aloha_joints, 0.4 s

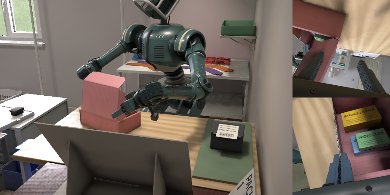R joints 52 27 -58 92 -87 70 -52, 449 16 67, -13 73 -67, 98 18 0, 2. L joints 52 43 -27 64 103 -91 -71, 565 281 136, 13 -81 -58, 98 18 -3, 69. Torso joints 299. Base. Camera 1232 1168 594, -63 -70 -34, -74 68 -2
[0.900, 0.748, -0.471, 1.113, 1.797, -1.591, -1.237, 0.63, 0.904, 0.480, -1.006, 1.605, -1.514, 1.217, -0.914, 0.02, 0.299, 0.000, 0.000, 0.000]

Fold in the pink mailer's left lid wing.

[0.884, 0.691, -0.490, 1.205, 1.765, -1.521, -1.141, 0.63, 0.907, 0.478, -1.009, 1.606, -1.518, 1.215, -0.909, 0.00, 0.299, 0.000, 0.000, 0.000]
